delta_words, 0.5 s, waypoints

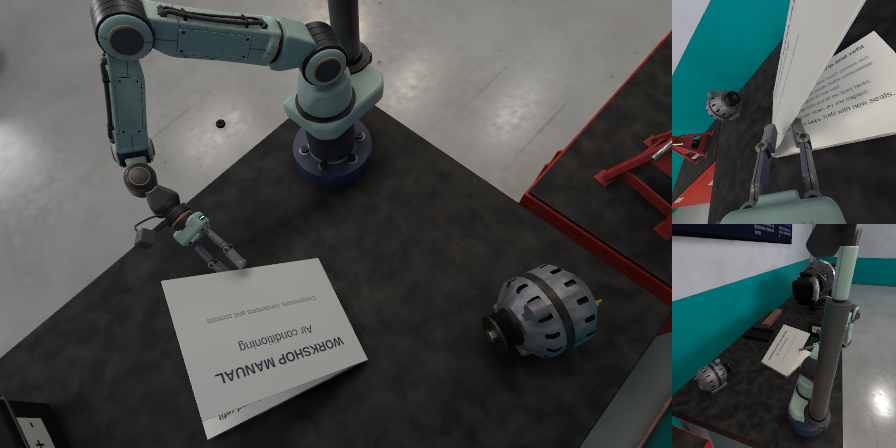R -232 666 251, 67 44 -59, -74 47 -48, 20. Camera 801, -7 90 43, 100 8 0

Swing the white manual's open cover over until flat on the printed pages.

R left 28 down 54 near 12 tipaway 19 cw 13 tipright 7 close 1
